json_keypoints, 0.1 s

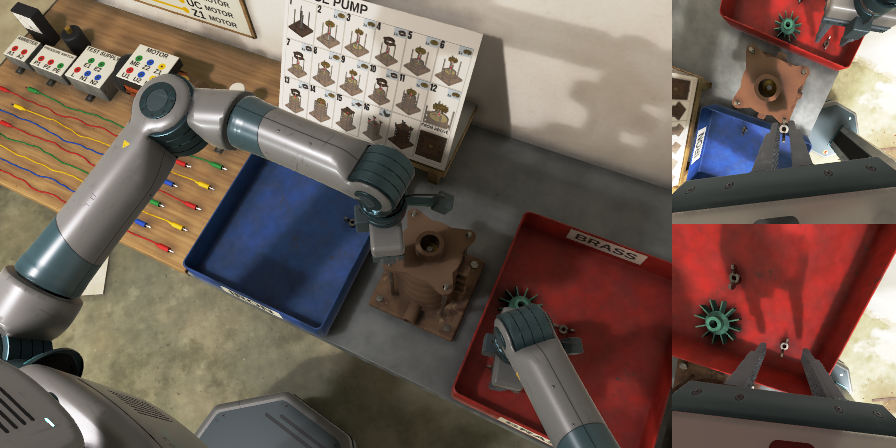R 539 -359 877, 0 0 -100, -93 -35 0, 66. L 560 -106 1076, 0 0 -100, -79 -61 0, 17. Base. Camera 272 -333 1980, 28 33 -90, 57 -81 -12
{"right": {"points": [539.2, -359.0, 997.0, 578.8, -343.6, 876.8, 498.6, -374.1, 877.1]}, "left": {"points": [559.8, -106.3, 1196.3, 545.5, -117.1, 1076.2, 574.7, -94.8, 1076.3]}, "base": [0.0, 0.0, 0.000]}

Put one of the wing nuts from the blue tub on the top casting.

{"right": {"points": [537.6, -358.0, 982.7, 577.9, -343.9, 862.7, 497.3, -373.3, 862.8]}, "left": {"points": [560.0, -105.8, 1184.3, 551.4, -112.0, 1064.3, 567.3, -99.9, 1064.3]}, "base": [0.1, 0.1, 0.000]}
